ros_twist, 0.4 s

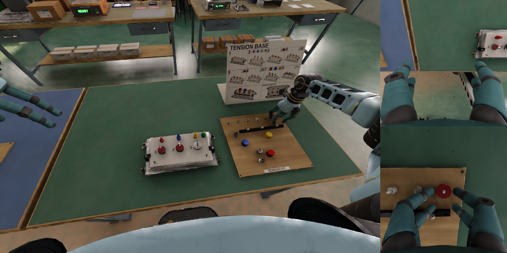R 503 -515 17, 0 0 -100, 1 -100 0, 34, tips 19 -25 131, 19 25 131, -19 25 131, -19 -25 131. L 378 361 311, 0 0 -100, 0 -100 0, 112, tips 19 66 131, 19 -66 131, -19 -66 131, -19 66 131. Base. Camera 125 -10 569, 57 -8 -82, -13 -99 0

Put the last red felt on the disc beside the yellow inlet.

right_twist: {linear: {x: 0.000, y: 0.000, z: 0.000}, angular: {x: 0.00, y: 0.00, z: 0.00}}
right_gripper: {position: 0.024}
right_thumb: {thumb_x: 0.000, thumb_y: 0.012, thumb_z: 0.000}
right_index: {index_x: 0.000, index_y: -0.009, index_z: 0.000}
right_middle: {middle_x: 0.000, middle_y: -0.013, middle_z: 0.000}
right_ring: {ring_x: 0.000, ring_y: 0.012, ring_z: 0.001}
left_twist: {linear: {x: 0.000, y: 0.000, z: 0.000}, angular: {x: 0.00, y: 0.00, z: 0.00}}
left_gripper: {position: 0.112}
left_thumb: {thumb_x: 0.000, thumb_y: 0.000, thumb_z: 0.000}
left_index: {index_x: 0.000, index_y: 0.000, index_z: 0.000}
left_middle: {middle_x: 0.000, middle_y: 0.000, middle_z: 0.000}
left_ring: {ring_x: 0.000, ring_y: 0.000, ring_z: 0.000}
cmd_vel: {linear: {x: 0.000, y: 0.000}, angular: {z: 0.000}}
